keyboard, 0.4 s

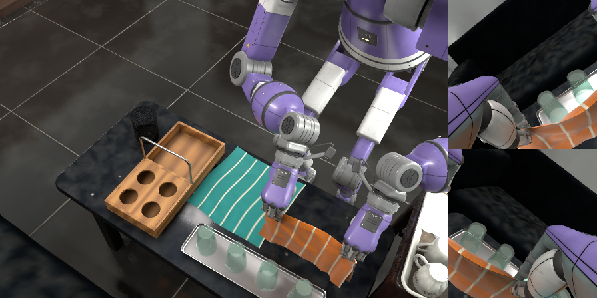R 128 896 499, -5 99 -12, -43 -13 -89, 0, tips 16 35 125, 18 48 125, 7 45 63, -10 44 55. L 279 897 405, -8 99 -11, 55 13 83, 0, tips 14 -39 124, 18 -51 126, 7 -45 63, -10 -43 56. Base. Camera 1485, 0 79 62, 100 0 0

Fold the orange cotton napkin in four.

R> d22 f42 w34 k5 q2 j2 L> d20 f41 w35 k4 q2 j3
